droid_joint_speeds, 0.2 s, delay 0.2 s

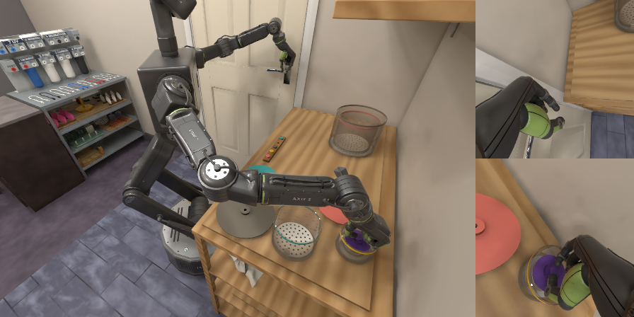R joints 52 63 -47 60 72 -56 1, 549 -564 63, -8 2 -100, 98 -18 -8, 7, tips 18 32 106, 18 61 108, 6 45 62, -10 42 56, -22 42 51. L joints 87 56 -66 81 74 -86 23, 564 361 260, -17 0 -99, -99 0 17, 3, tips 15 -33 124, 16 -60 126, 7 -43 74, -10 -40 66, -21 -39 60. Torso joints 406. Base. Camera 190 -873 635, 6 78 -62, 99 -10 -3

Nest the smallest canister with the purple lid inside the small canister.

[-0.01, 0.01, 0.00, 0.02, 0.00, 0.01, 0.01, 0.92, 0.007, -0.037, 0.015, -0.008, 0.047, 0.023, 0.000, 0.000, 0.000, 0.000, 0.000, 0.000, 0.000, 0.000, 0.000, 0.00, 0.00, 0.00, 0.00, 0.00, 0.00, 0.00, 0.96, 0.000, 0.000, 0.000, 0.000, 0.000, 0.000, 0.000, 0.000, 0.000, 0.000, 0.000, 0.000, 0.000, 0.000, 0.000, 0.000, 0.000, 0.000, 0.00]
